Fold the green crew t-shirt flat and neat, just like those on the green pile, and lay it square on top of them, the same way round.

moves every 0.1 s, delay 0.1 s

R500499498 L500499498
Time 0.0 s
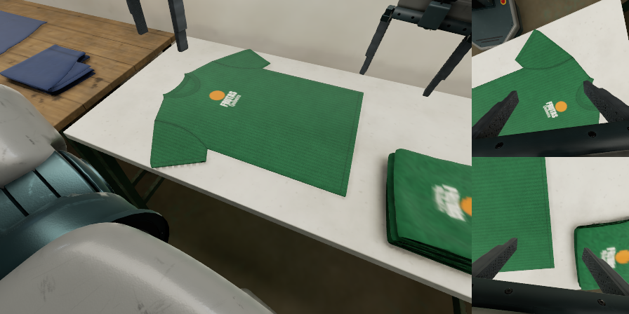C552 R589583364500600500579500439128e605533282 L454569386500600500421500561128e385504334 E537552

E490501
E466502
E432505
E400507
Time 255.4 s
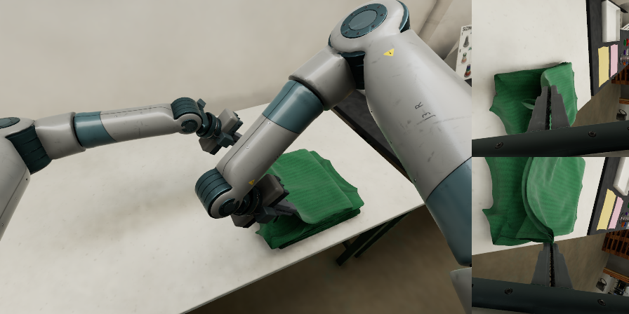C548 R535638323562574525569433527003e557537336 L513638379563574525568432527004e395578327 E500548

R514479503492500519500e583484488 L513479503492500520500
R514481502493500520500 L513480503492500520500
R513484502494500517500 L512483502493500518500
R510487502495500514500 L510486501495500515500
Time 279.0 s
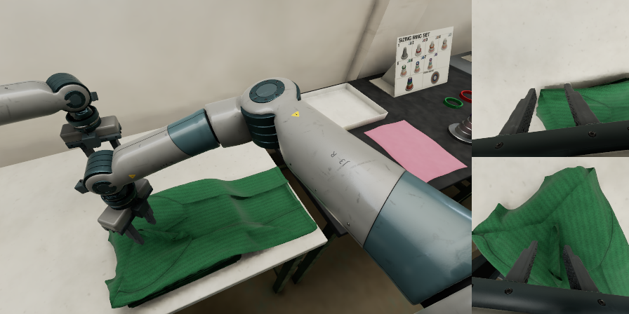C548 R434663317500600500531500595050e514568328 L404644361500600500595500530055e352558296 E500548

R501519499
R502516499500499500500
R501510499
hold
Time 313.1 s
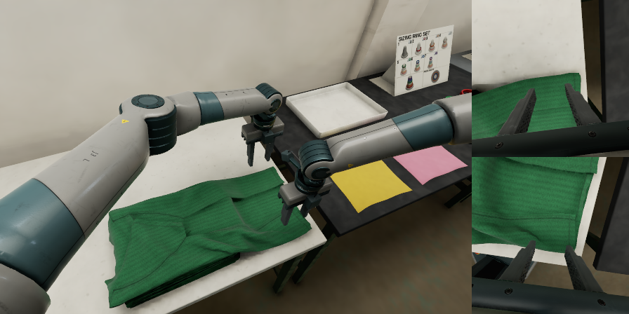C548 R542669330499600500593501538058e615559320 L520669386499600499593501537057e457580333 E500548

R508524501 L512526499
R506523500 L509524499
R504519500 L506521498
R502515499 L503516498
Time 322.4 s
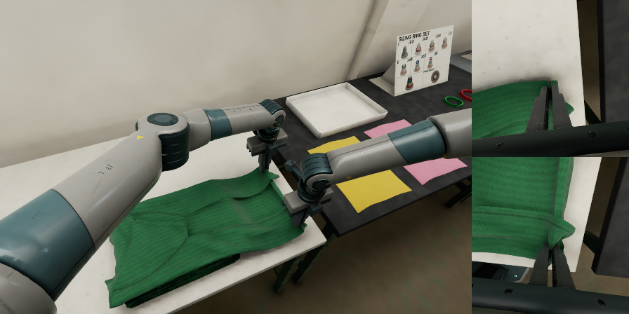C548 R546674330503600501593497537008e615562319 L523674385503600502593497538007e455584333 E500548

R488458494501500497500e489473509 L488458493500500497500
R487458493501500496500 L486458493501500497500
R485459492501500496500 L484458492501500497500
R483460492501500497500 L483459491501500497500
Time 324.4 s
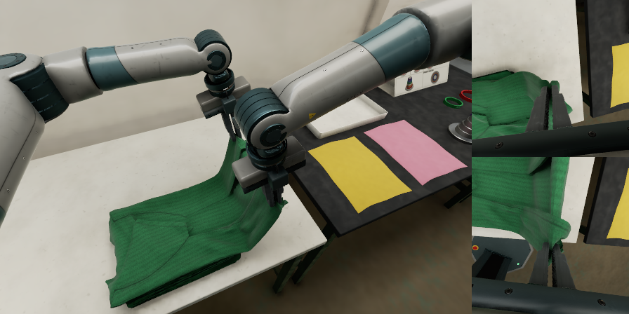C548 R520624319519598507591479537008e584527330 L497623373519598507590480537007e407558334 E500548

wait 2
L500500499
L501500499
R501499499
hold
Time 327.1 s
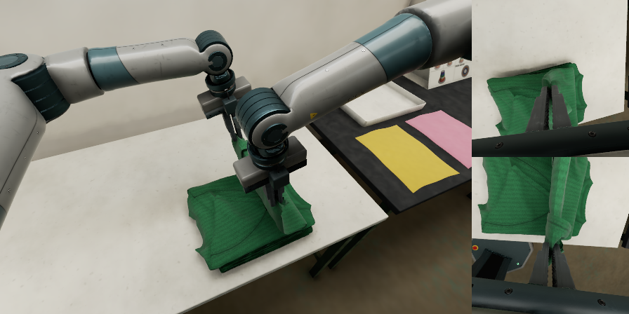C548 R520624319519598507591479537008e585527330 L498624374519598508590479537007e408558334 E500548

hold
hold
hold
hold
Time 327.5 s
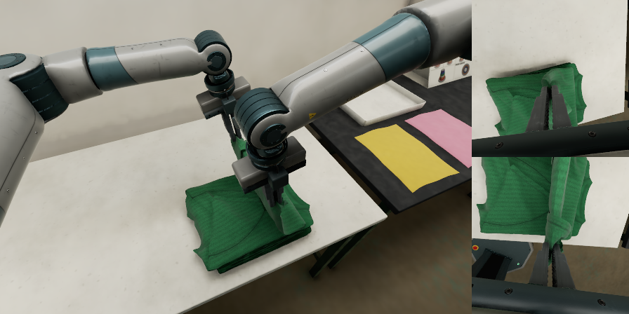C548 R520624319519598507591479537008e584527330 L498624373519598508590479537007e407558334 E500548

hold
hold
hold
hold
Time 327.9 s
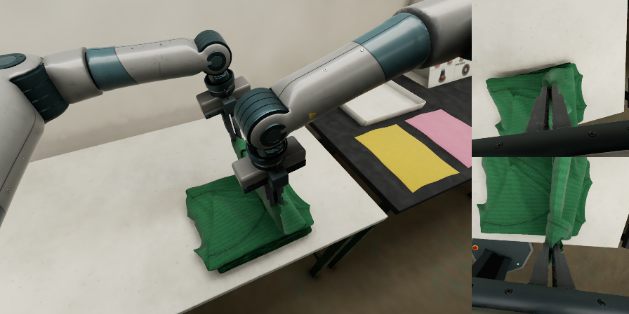C548 R520624319519598507591479537008e584527330 L497624373519598508590479537007e407558334 E500548

hold
hold
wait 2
R497502497 L497502497
R493505494 L493505495
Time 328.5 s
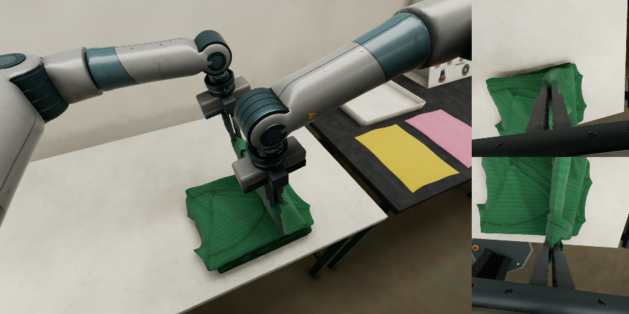C548 R520624319519598507591479537008e584527330 L498624373519598508590479537007e407558334 E500548

R487511490 L487511492
R482515488 L483515489500501500500
R479519486 L480519488
R478522486 L479521487
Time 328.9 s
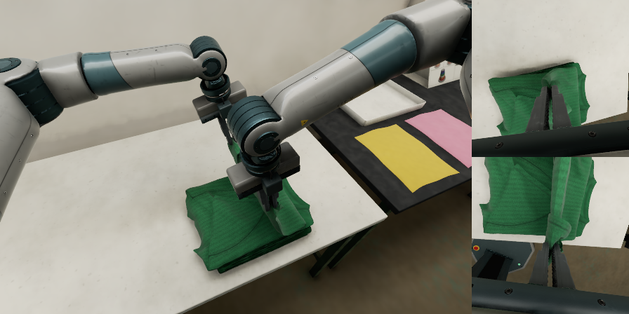C548 R516628316519598507591479537008e577531333 L494628371519598508591479537007e401561332 E500548

R478524486 L479523487
R479525486 L480525487
R480525487 L481525488
R481526488 L481527488
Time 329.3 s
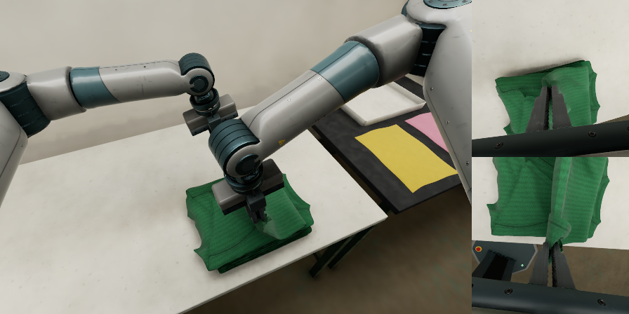C548 R509635312520598507591479536008e567538336 L487635368519598508591479537007e395566329 E500548

R482527489500501502500e477524504 L482527489499501501500
R483528489e480524504 L483528490
R483529490499500503500e484525503 L484528490499500503500
R485530490499500504500 L484529491499500504500
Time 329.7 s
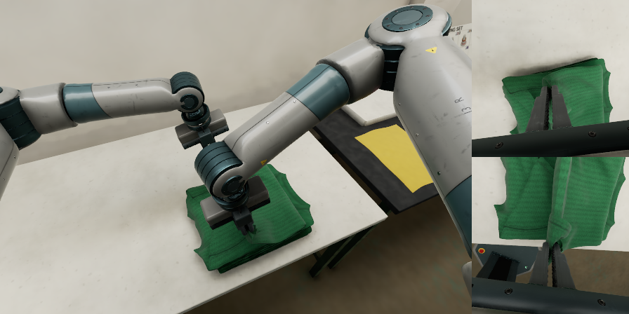C548 R503645309519598507591480536008e560545337 L481645365519598507591480536007e390571326 E500548

R485531491499500505500 L485530491499500505500
R486530492498500506500 L486530491498500505500
R488529492498500507500 L488530492498500506500
R490528492497500508500 L489528492497500507500e510509503
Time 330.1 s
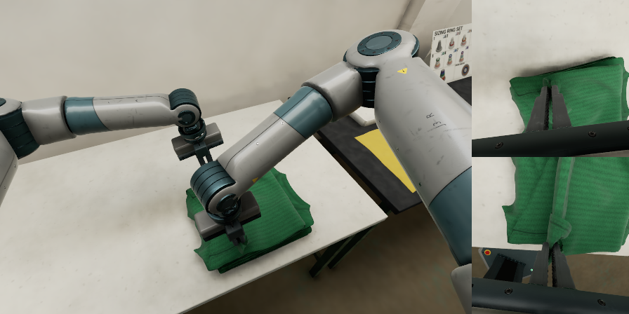C548 R498655307514599505592485536008e558555338 L476655362514599505592485536007e390575325 E500548

R492523494498500507500 L492523494497500508500
R494517495498500506500 L494517495498500507500
R497510497499500504500 L497510497
hold
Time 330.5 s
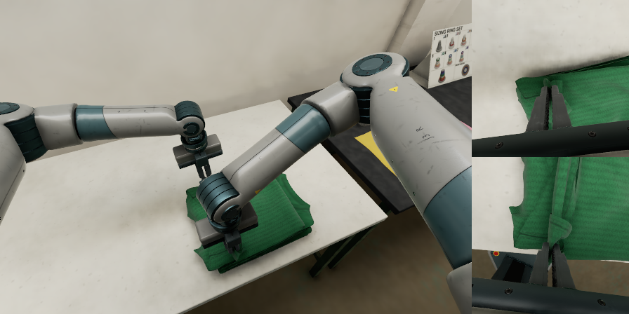C548 R495662305507600503593493537008e560562337 L473662360506600502593494537007e393577326 E500548

hold
R500500498500500501500
hold
hold
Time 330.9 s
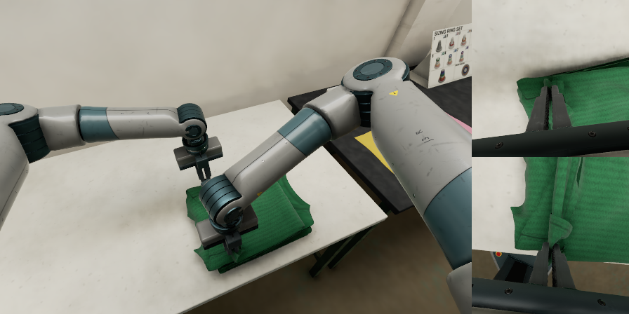C548 R495663305505600502593494537008e561563337 L473663360505600502593495537007e393577327 E500548

hold
hold
L501499499
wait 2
R501498499500500500540 L501498499500500500540
R501496499500500500540 L501496499500500500540
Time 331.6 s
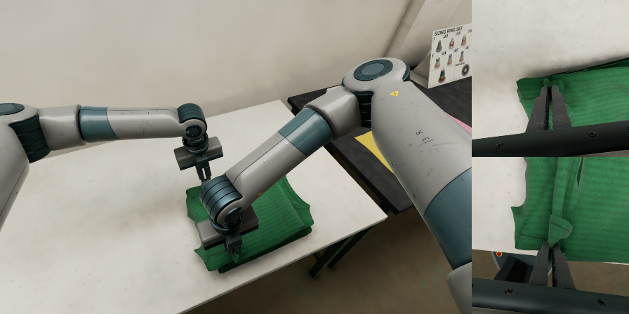C548 R495663305505600502593495537008e561563337 L473663360505600502593495537008e393577327 E500548

R500495499500500500540 L501494499500500500540
R500494499500500500540 L500493499500500500540
R500495499500500500535 L500495499500500500540
L500497499500500500510
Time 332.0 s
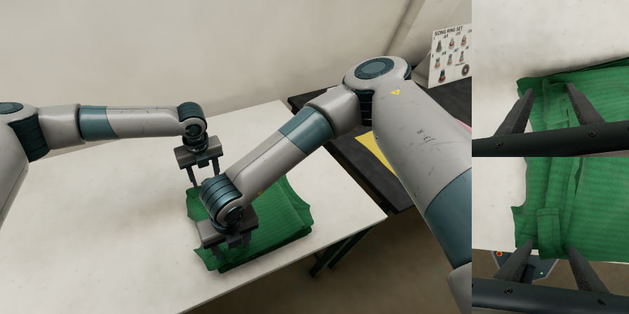C548 R495662305505600502593495537090e561561337 L473662360505600502593494537089e393576327 E500548

hold
hold
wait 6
R501500500500500501500 L501499497500500501500
R500500502499500501500 L501499496499500502500
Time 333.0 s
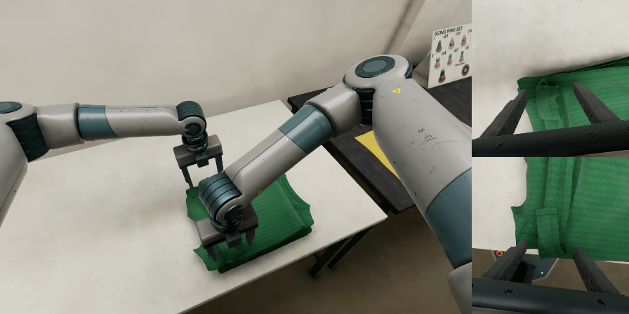C548 R495662305505600502593495537090e561561337 L473662360505600502593495537090e393576327 E500548

R500500504499500502500 L502500494
R499501505499500502500 L503500493499500503500
R498502506499500503500 L504502491499500503500
R497503507499500503500 L504502490499500503500
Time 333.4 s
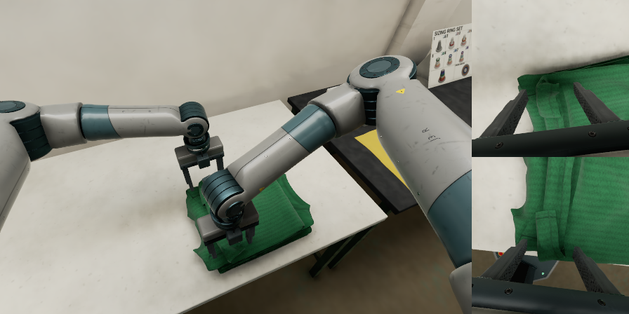C548 R494662307503600501593497537090e563562337 L473662358502600501593498537090e395576327 E500548

R497504508499500504500 L504503490499500503500
R496505508499500504500 L504504489499500504500
R495506509499500504500 L503506488498500504500
R493508508498500504500 L502508488498500504500
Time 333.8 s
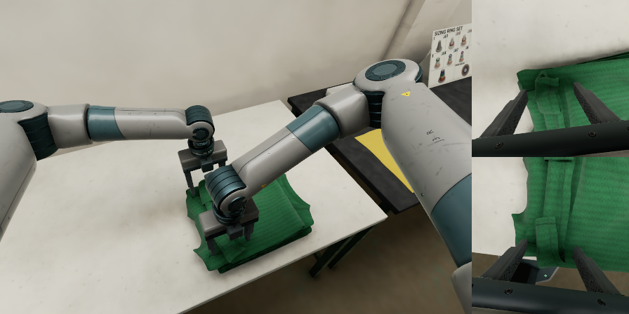C548 R493664310499600499593502537090e567563337 L474664355498600499593502537090e397577328 E500548

R491507505499500504500 L498507489499500504500
R489505502499500503500 L494506490499500503500
R487503498 L490503491
R485501495 L487501491
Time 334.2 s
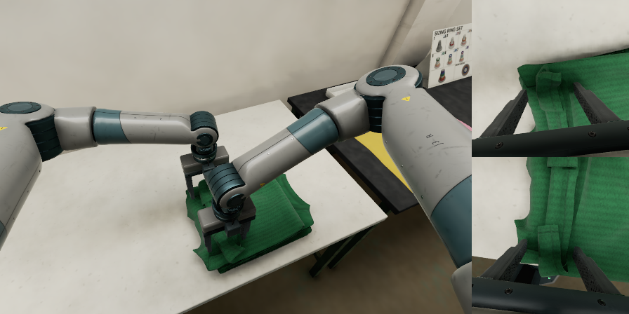C548 R489666311495600498593505537090e566566337 L473666352495600498593506537090e398578328 E500548

R483500492 L483500491
R481499491 L481499491
R480499491 L480499491
R480499491 L480499491
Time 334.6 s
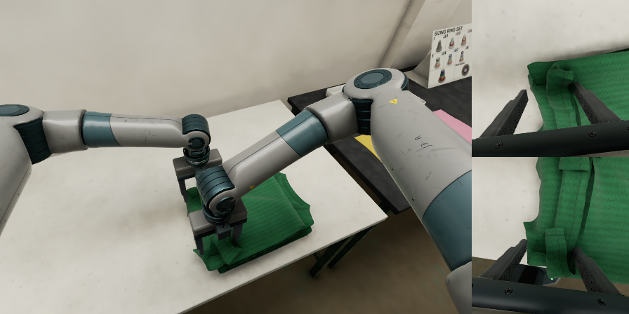C548 R483666309495600498593505537090e560567337 L467666350495600498593505537090e392578326 E500548

R481499491 L481499491
R481500491 L481499492
R482500491e479502499 L482499492
R482500491 L482500492e486496493
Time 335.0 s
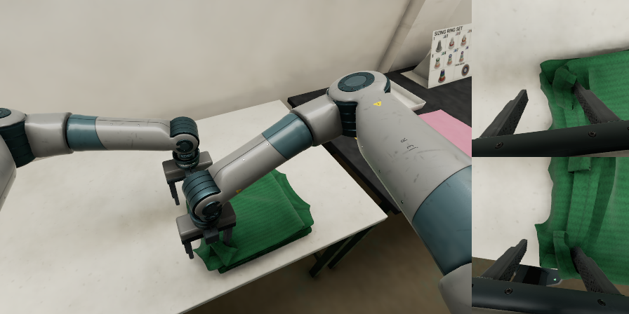C548 R477666306495600498593505537090e553568337 L461666347495600498593505537090e386577323 E500548

R483500491 L482500492
R483500491 L481500493
R483500491 L482499493
R483499491 L482499493
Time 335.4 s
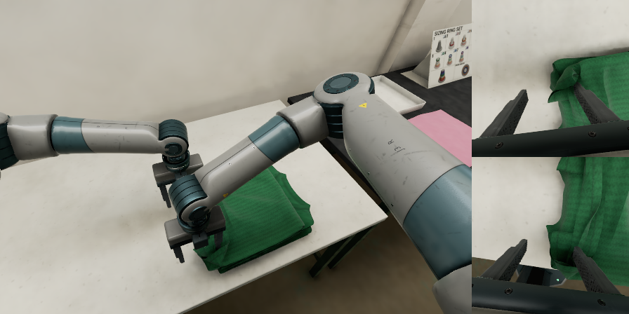C548 R471666304495600498593505537090e547569336 L455666345495600498593505537090e381576320 E500548

R483499491 L482499492
R483499490 L481499492
R482499490 L482499492
R482499490501500499500 L482499493501500499500
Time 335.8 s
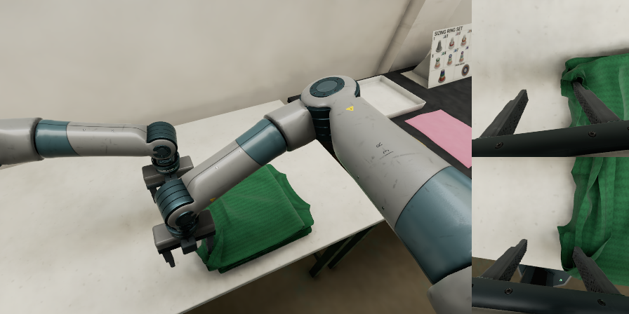C548 R465666301495600498593505537090e541570336 L448666343495600498593505537090e375575317 E500548

R483499490 L483498494
R485497490501500498500 L483497495501500498500
R487494490501500497500 L484494497501500496500
R490491490502500495500 L486491499502500495500
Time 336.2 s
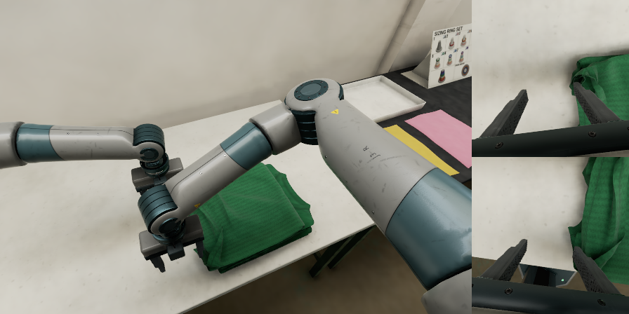C548 R460666298498600499593503537090e533570334 L443666342497600499593503537090e369574312 E500548

R493490491502500495500 L489490500502500495500
R496491492502500496500 L492490500502500496500
R498493495
R500496497501500499500 L499496500
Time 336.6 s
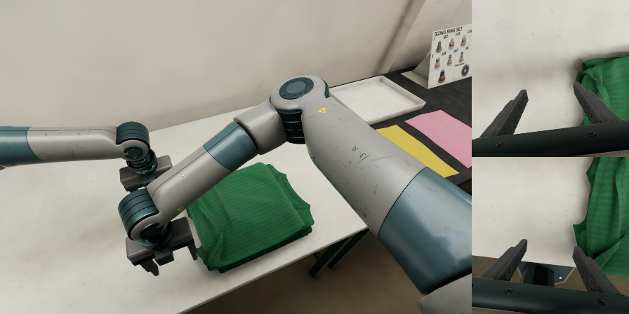C548 R458663296502600501593497537090e527568333 L440663342503600501593497537090e364573307 E500548

hold
hold
hold
hold
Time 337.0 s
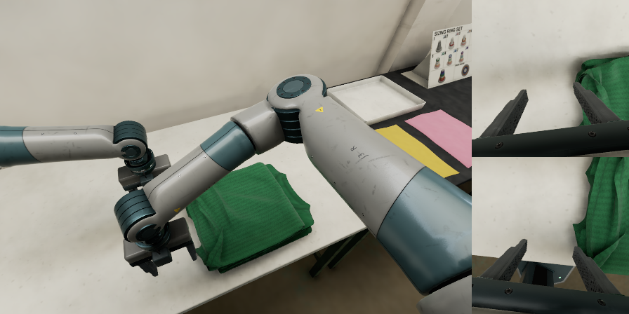C548 R458663296503600501593497537090e526568333 L439663342503600501593497537090e363573307 E500548

R503496504501500501475 L505496496499500500475
R505493509502500502500 L510492494497500501500
R509488517503500504500 L518488491494500501500
R513485523505500506500 L524485489492500502500
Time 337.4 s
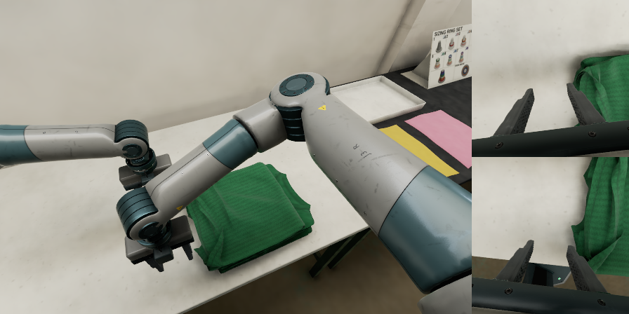C548 R459661299501600503593498537065e529566334 L442661341502600498593498537065e365572309 E500548

R517484527506500508500 L529485488490500502500
R519486528507499509500 L532486488489500502500
R520489526507499509500 L533489490488500502500e533497526
R522492524507500509500 L533492493489500502500
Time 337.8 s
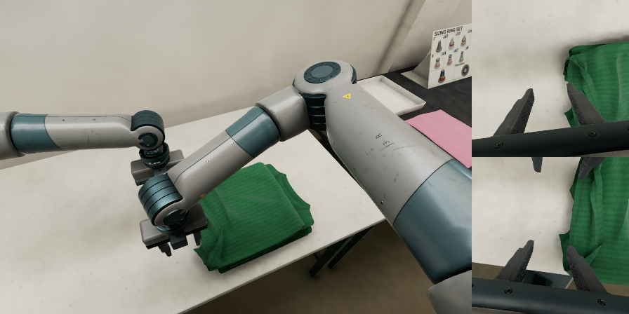C548 R464657308492599510593504538065e541562336 L451657338500599487593505537065e374571316 E500548

R526497520505500507500 L534496498492500502500
R530502516503500504500 L535501503495500501500
R534507514 L536507508
R535511512 L535512510
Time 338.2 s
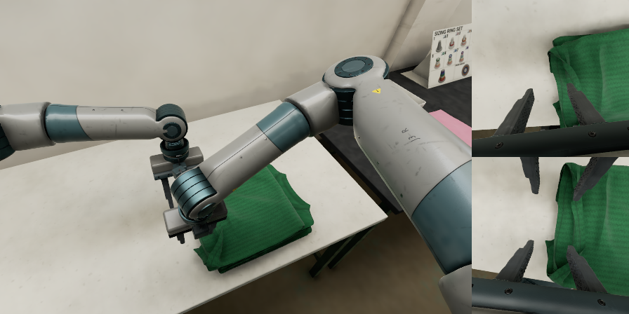C548 R473657314486598514592508538065e554562338 L462657338498598479593509536065e385572323 E500548

R530514509 L529514510
R523515506e522506499 L522515508
R514515503 L513515505
R506514500 L506514502
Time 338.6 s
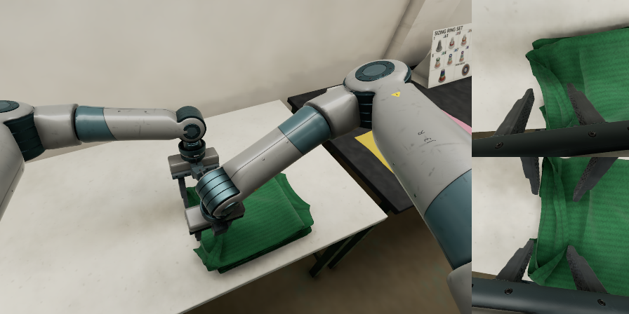C548 R481662317486598514592508538065e562564337 L469662341498598479593509536065e393576327 E500548

R501513499 L501512499
R498510498 L498510498
R496507497 L495507497
R492504496 L492504496
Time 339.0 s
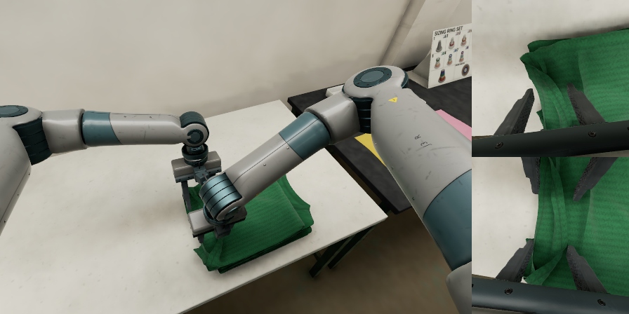C548 R481666316486598514592508538065e562567337 L469666341499598479593509536065e393579326 E500548

R488502495 L488502494
R485501493 L486501493
R484501493 L484501493
R485501493 L485501494
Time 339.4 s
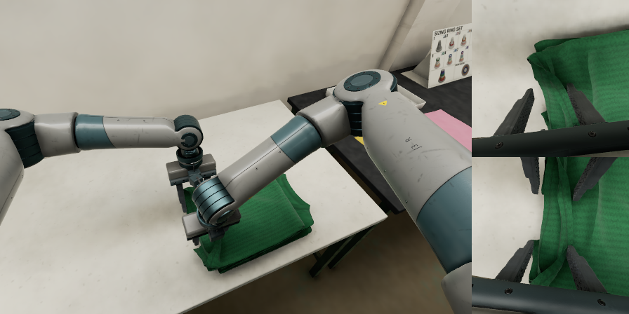C548 R476667315486598514592508538065e557568337 L465667340499598479593509536065e389579324 E500548

R486501494 L486501494e489497495
R487502494 L487501494
R488502494 L488501494
R488502494 L488502494
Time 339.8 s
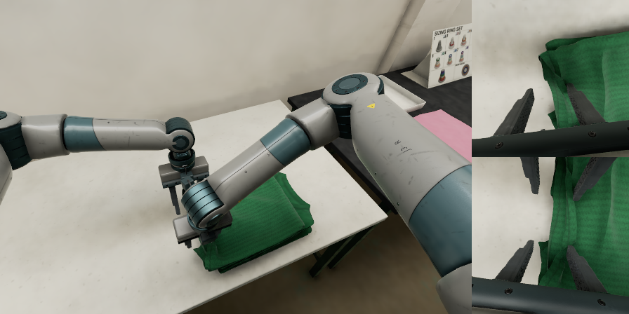C548 R472667313486598514592508538065e552570337 L460667338499598479593509536065e385578322 E500548

R488502494 L487502494
R488502494 L487502494
R487502494 L487502494
R487502494 L487502494
